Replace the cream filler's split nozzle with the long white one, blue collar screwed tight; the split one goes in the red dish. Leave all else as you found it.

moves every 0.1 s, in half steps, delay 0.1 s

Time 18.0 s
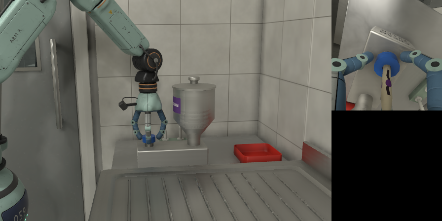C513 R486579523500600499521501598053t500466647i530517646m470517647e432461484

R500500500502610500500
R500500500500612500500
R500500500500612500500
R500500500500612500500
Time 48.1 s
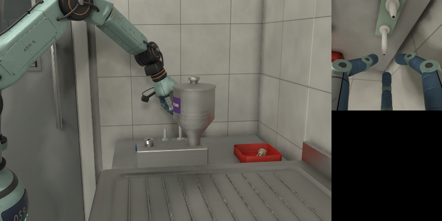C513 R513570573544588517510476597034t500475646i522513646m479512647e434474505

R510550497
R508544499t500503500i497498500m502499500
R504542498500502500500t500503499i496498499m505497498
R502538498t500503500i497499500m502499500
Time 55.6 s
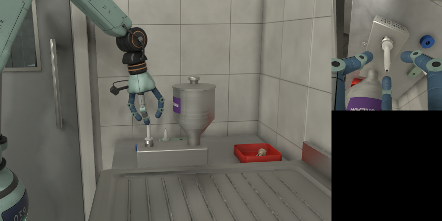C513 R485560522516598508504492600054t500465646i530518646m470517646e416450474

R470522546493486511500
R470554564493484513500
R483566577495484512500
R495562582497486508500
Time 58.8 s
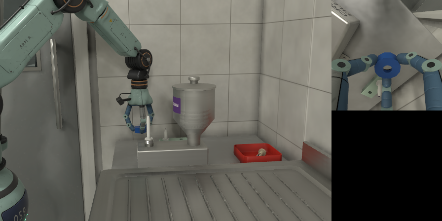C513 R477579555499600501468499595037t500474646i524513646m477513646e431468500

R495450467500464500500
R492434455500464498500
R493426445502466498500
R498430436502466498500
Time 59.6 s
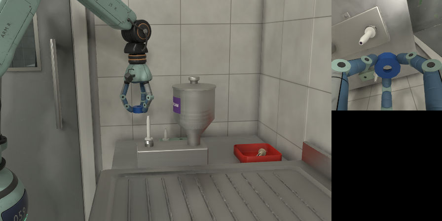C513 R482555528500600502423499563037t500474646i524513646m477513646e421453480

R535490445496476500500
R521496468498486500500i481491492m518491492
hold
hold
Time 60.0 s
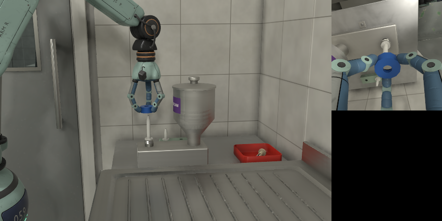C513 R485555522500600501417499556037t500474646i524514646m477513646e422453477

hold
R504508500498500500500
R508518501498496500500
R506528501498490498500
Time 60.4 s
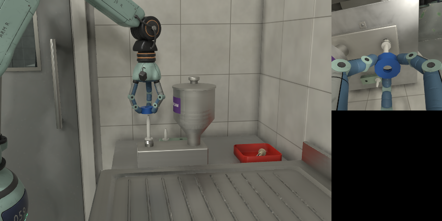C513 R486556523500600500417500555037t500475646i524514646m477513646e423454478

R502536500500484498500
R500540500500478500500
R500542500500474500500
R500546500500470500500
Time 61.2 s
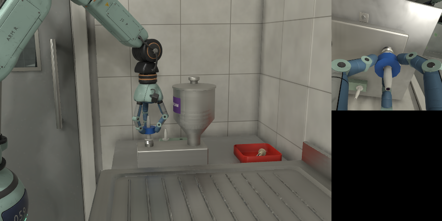C513 R487574523500600499401500515037t500475646i524514646m477513646e430459483

R500524500500472498500
R500520500500478498500m519492492
R500516500500486500500
R500510500
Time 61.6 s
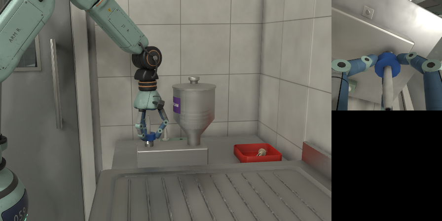C513 R487578523501600499400501501037t500475646i524514646m477514646e431460484

hold
hold
R500502500500504500500t500514494i478488489m521490490
R500502500500510500500t500515494m522489490
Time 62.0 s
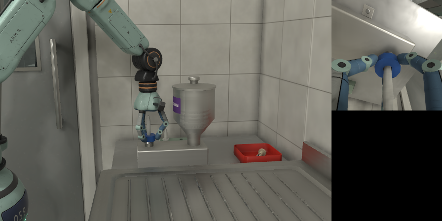C513 R486579523500600500400500502037t500475646i524514646m478514646e432461484

R500502500500522498500
R500500500500538498500
R500500500500566500500
R500502500500590500500
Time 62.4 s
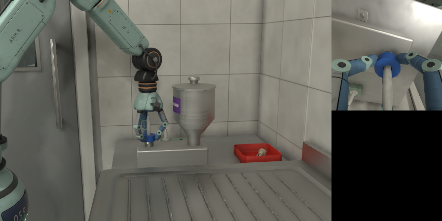C513 R486579523500600500405500532037t500474646i524513646m478514646e432461484

R500502500500602500500
R500502500500604500500
R500502500500604500500
R500502500500604498500t500516493i476490489
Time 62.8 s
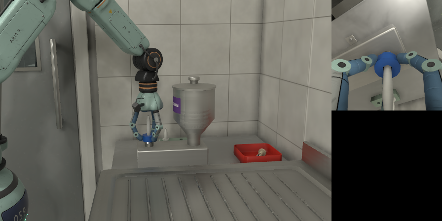C513 R487579523500600500454500589037t500474646i524513646m478514646e432461484

R500502500500606498500
R500502502500604500500
R500502502500604500500
R500502502500604500500
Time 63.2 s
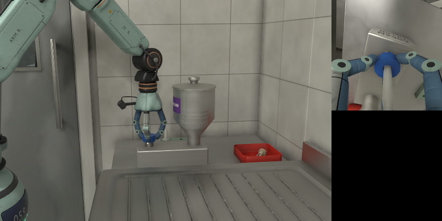C513 R486579522500600500530500595037t500474646i524513646m478513646e432461484

R500502502500604500500
R500502502500606500500
R502502502500606500500
R502502502502604500500
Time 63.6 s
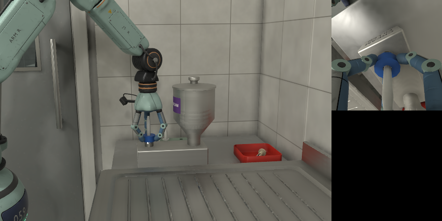C513 R486579522500600500593500537037t500474646i524513645m478513646e432461484

R502502502502604500500
R502502502500604500500
R502502502500604500500
R502502502500604500500
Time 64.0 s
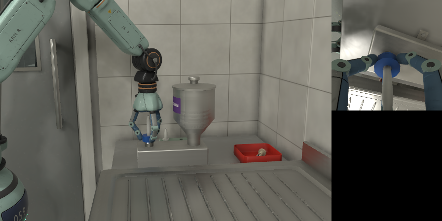C513 R486579522500600500596500471037t500474646i524513645m478513646e432461484

R502502502502606500500
R502502500502598500500
R502502500500562500500
R502502500500522500500
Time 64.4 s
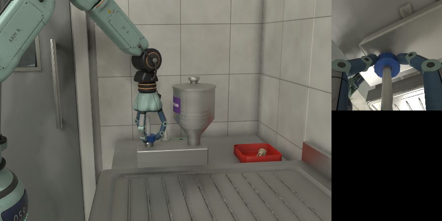C513 R486579523500600500557500418037t500474646i524513645m478513646e431461484

hold
hold
R502502500500500500500t500508497i488495496m511494496
Rt500501500i499500500m501500500
R502502500500492500500t500498500i502501500m498501500
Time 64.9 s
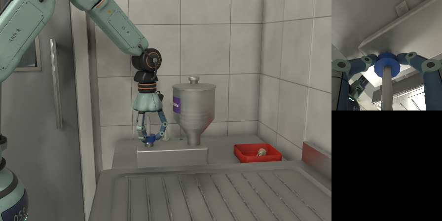C513 R486579522500600500556500417037t500474646i524513646m477513646e431461484

R502502500500476500500t500496500i503502500m497502500
R502502500500440500500t500496500i504502500m497502500
R502500500500406500500
R500498500500392500500i501501500
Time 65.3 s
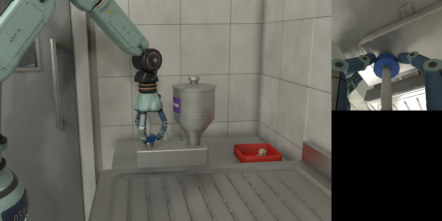C513 R486579522500600500585500447046t500469646i528515646m473515646e432461484

R500500500500388500500t500498500i501501500m498502500
R500500500500388500500
R500500500500390500500t500498500m498501500
R498498500500390500500
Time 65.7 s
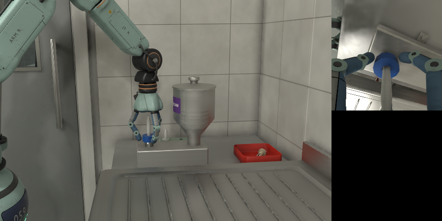C513 R486579522500600500598500517050t500467646i529516646m472517646e432461484

R498500500500388500500
R500500500498388500500
R500500500498390500500
R500500502500390500500
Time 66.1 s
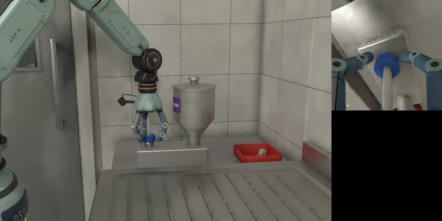C513 R486579522500600500553500585051t500466646i529516646m471517646e432461484

R500500500500388500500
R500500500498388500500
R500498500498388500500
R500498500500390500500
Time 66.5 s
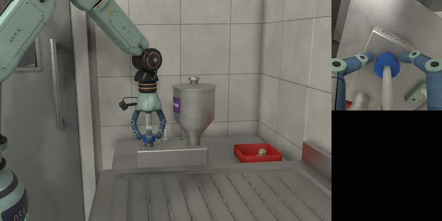C513 R486579523500600499473501596051t500466646i529516646m471517646e431461484

R500500500500390500500
R498500500500388500500
R498500500500388500500t500505500i496498500m505497500
R500500500500388500500t500502500i498500500m502499500
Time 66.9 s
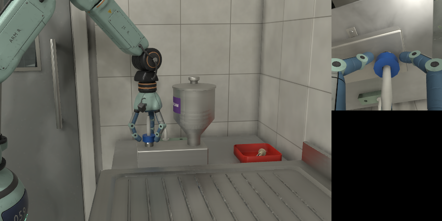C513 R486579523500600500406500535049t500467646i528516646m472516646e431460484

R500500500500398500500t500507498i491495497m510495497
R500500500500438500500t500504500i497498500m504498500
R500500500500490500500i498499501
R500500500500548500500t500502500i497498500m504498499
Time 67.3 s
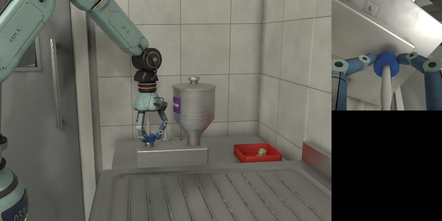C513 R486579523500600500401500489040t500471646i524514645m476514646e431460484

R500500500500590500500t500509496i488493495m513492494
R500500500500608500500t500516493i479488489m521488489
R500500498500612500500t500516493i479489489m520488489
R500498498500614500500
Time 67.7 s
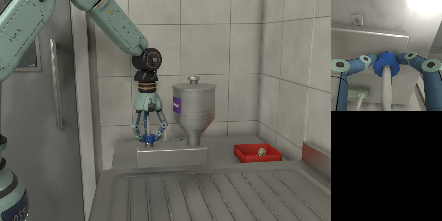C513 R486579523500600500414500551037t500473646i523513645m478513645e431461484

R500498500500612500500
R500498500500610500500m520488490
R500498498500612500500
R498498498500612500500
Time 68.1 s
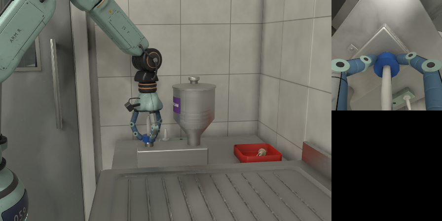C513 R486579523500600499481501598037t500473645i523513645m478513645e432461484

R498498500500612500500
R498498500502612500500
R498498500502612500500
R498498500500612500500
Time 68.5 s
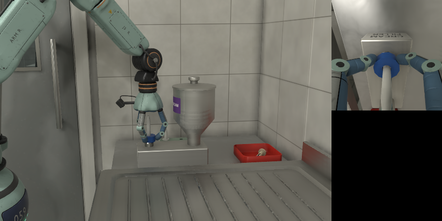C513 R486579522500600500560500580037t500473645i523513645m478513645e432461484

R498498500500612500500
R498498500500610500500
R498498500502612500500
R498498500502612500500
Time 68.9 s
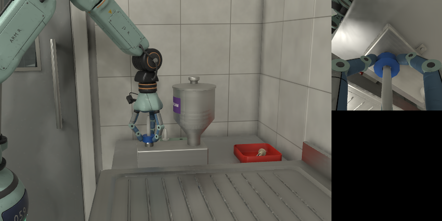C513 R486579522500600500600500499037t500473645i523513645m478514645e432461484

R498498500500612500500
R500498500500610500500
R500498500500604500500
R498498500502566500500
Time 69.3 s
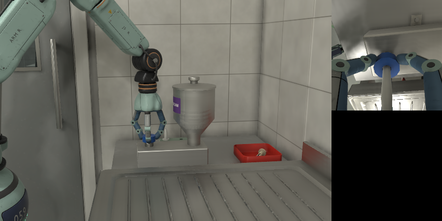C513 R486579522500600500567500426037t500473645i523513645m478513645e432461484

R500498502500524500500
R500498502500504500500
hold
hold
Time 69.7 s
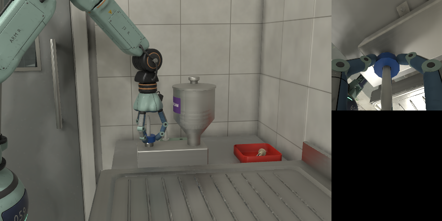C513 R486579522500600500560500420037t500473645i523513645m478513645e432461484

R500498500500502500500t500511496i484492493m515490493
Rt500504499i494497498m505497498
R500498500500492500500t500499500i501501500m499501500
R498498500500476500500t500497500i503502500m498502500
